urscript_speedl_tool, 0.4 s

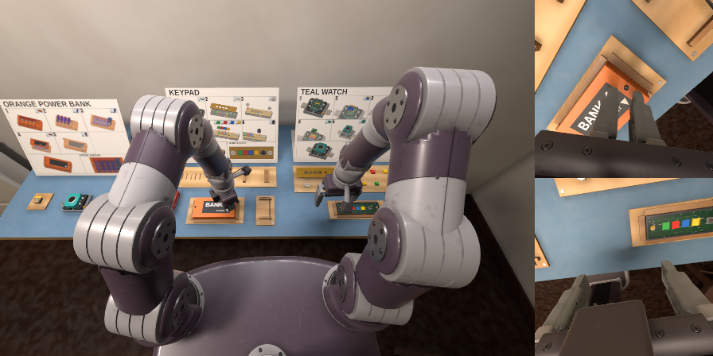R 210 657 340, 0 100 0, 100 0 6, 94. L -134 738 367, 0 100 0, 48 0 -88, 18. Base. Camera 800, 0 84 54, 100 0 0

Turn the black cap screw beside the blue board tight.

speedl(in_tool([0.000, 0.000, 0.000, 0.00, 0.00, 0.00]), a=5) # right
rq_move(0) # right
speedl(in_tool([0.019, 0.012, 0.024, 0.02, 0.00, -1.18]), a=5) # left
rq_move(205) # left
set_base([0.000, 0.000, 0.000])
